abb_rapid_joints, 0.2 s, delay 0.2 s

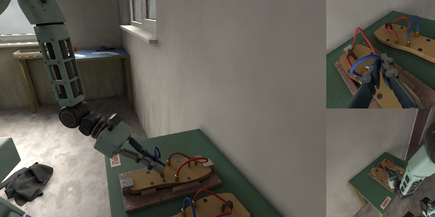R joints -54 45 -7 135 -115 56 1, 478 160 850, 83 -26 -49, -29 -96 0, 5. Torso joints 328. Base. Camera 478 -281 1251, 3 90 -44, 100 -4 0
MoveAbsJ [-53.7,44.7,-6.7,134.6,-114.6,56.1,1.3], vmax, fine, tool0;
g_MoveTo 4.6;
Set_torso [327.9];
Set_base [0.0,0.0,0.0];

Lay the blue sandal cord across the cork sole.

MoveAbsJ [-47.0,37.3,-7.6,133.7,-116.8,40.6,-8.1], vmax, fine, tool0;
g_MoveTo 0.0;
